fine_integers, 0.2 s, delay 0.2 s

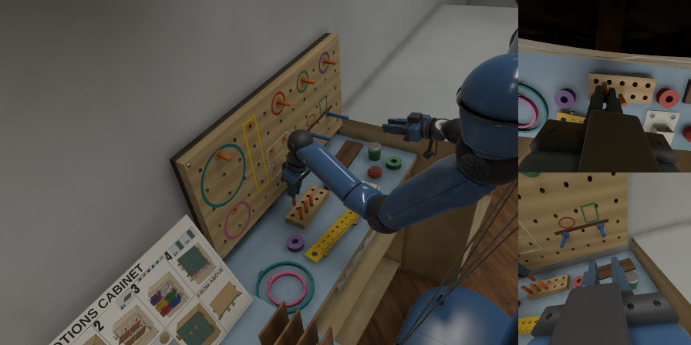R 429 -258 229, 96 -13 -23, -14 -99 -1, 25. L 620 63 122, 22 1 -98, -9 -100 -3, 11. Base. Camera 37 819 1016, 53 -56 -64, -80 -57 -17
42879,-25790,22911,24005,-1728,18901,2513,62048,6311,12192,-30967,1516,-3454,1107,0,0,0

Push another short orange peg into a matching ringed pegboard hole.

42832,-25756,22948,23998,-1726,18903,2513,61146,12324,14576,-28552,6548,-8567,7,14,0,-1
